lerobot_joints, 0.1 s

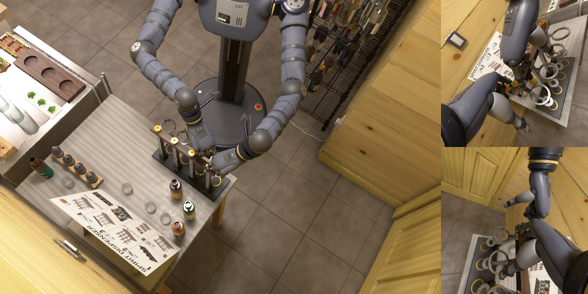R joints 77 9 -62 70 63 -71 7, 646 53 286, 0 0 -100, 69 73 0, 72, tips 15 -12 123, 19 106 124, 6 43 74, -10 40 66, -21 39 60. L joints 71 15 -34 53 66 -86 -40, 698 128 287, 0 0 -100, -48 88 0, 73, tips 15 12 123, 14 -108 123, 6 -44 74, -10 -40 66, -21 -39 60. Torso joints 739. Base. Camera 1161 193 1463, -41 -7 -91, -26 96 4
{"right_j1.pos": 76.6, "right_j2.pos": 9.4, "right_j3.pos": -62.4, "right_j4.pos": 69.6, "right_j5.pos": 63.4, "right_j6.pos": -71.1, "right_j7.pos": 6.6, "right_grip.pos": 75, "right_thumb_x.pos": 15.3, "right_thumb_y.pos": -12.2, "right_thumb_z.pos": 123.0, "right_index_x.pos": 19.0, "right_index_y.pos": 106.1, "right_index_z.pos": 123.9, "right_middle_x.pos": 5.9, "right_middle_y.pos": 43.5, "right_middle_z.pos": 74.4, "right_ring_x.pos": -9.6, "right_ring_y.pos": 40.3, "right_ring_z.pos": 66.0, "right_little_x.pos": -21.1, "right_little_y.pos": 38.8, "right_little_z.pos": 59.9, "left_j1.pos": 71.3, "left_j2.pos": 14.9, "left_j3.pos": -33.8, "left_j4.pos": 52.5, "left_j5.pos": 65.5, "left_j6.pos": -85.8, "left_j7.pos": -39.8, "left_grip.pos": 76, "left_thumb_x.pos": 15.1, "left_thumb_y.pos": 12.2, "left_thumb_z.pos": 123.0, "left_index_x.pos": 14.3, "left_index_y.pos": -107.7, "left_index_z.pos": 122.7, "left_middle_x.pos": 6.3, "left_middle_y.pos": -43.7, "left_middle_z.pos": 74.2, "left_ring_x.pos": -10.0, "left_ring_y.pos": -40.0, "left_ring_z.pos": 66.3, "left_little_x.pos": -21.0, "left_little_y.pos": -38.7, "left_little_z.pos": 60.0, "t1.pos": 739.1, "forward.pos": 0.0, "left.pos": 0.0, "turn_left.pos": 0.0}

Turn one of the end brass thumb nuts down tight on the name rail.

{"right_j1.pos": 75.3, "right_j2.pos": 13.5, "right_j3.pos": -61.5, "right_j4.pos": 74.3, "right_j5.pos": 64.0, "right_j6.pos": -72.2, "right_j7.pos": 6.7, "right_grip.pos": 75, "right_thumb_x.pos": 15.3, "right_thumb_y.pos": -12.4, "right_thumb_z.pos": 123.3, "right_index_x.pos": 16.4, "right_index_y.pos": 106.5, "right_index_z.pos": 123.4, "right_middle_x.pos": 5.8, "right_middle_y.pos": 43.7, "right_middle_z.pos": 73.8, "right_ring_x.pos": -9.7, "right_ring_y.pos": 40.3, "right_ring_z.pos": 66.2, "right_little_x.pos": -21.6, "right_little_y.pos": 38.9, "right_little_z.pos": 59.3, "left_j1.pos": 72.6, "left_j2.pos": 15.7, "left_j3.pos": -33.1, "left_j4.pos": 48.4, "left_j5.pos": 66.2, "left_j6.pos": -85.8, "left_j7.pos": -43.8, "left_grip.pos": 77, "left_thumb_x.pos": 15.0, "left_thumb_y.pos": 12.0, "left_thumb_z.pos": 123.1, "left_index_x.pos": 15.3, "left_index_y.pos": -107.7, "left_index_z.pos": 122.7, "left_middle_x.pos": 6.3, "left_middle_y.pos": -43.8, "left_middle_z.pos": 75.0, "left_ring_x.pos": -10.1, "left_ring_y.pos": -40.0, "left_ring_z.pos": 66.2, "left_little_x.pos": -21.0, "left_little_y.pos": -38.5, "left_little_z.pos": 60.3, "t1.pos": 739.1, "forward.pos": -0.1, "left.pos": 0.0, "turn_left.pos": 0.0}
